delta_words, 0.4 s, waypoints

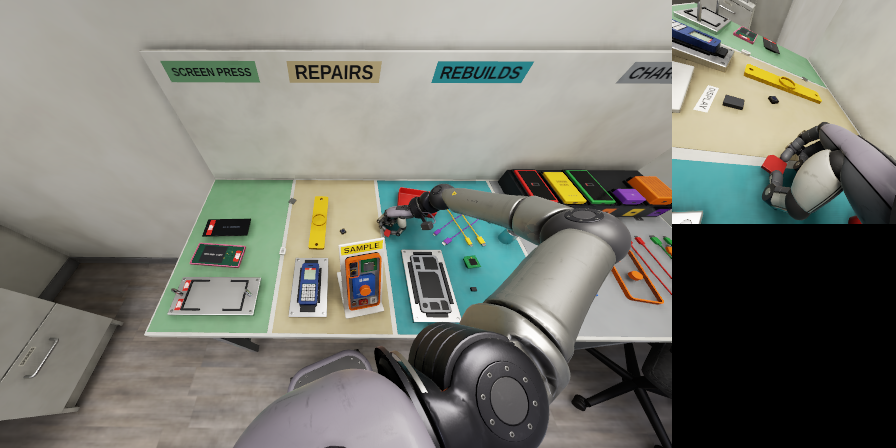R 166 611 396, -18 94 -29, -84 0 54, 7, tips 14 25 91, 15 52 92, 5 37 56, -8 35 50. Base. Head -21 55. Camera 626, 0 82 57, 100 0 0

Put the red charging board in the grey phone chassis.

R up 2 tipaway 0 close 3t500502499i501498498m500500500r500500500 B500500500
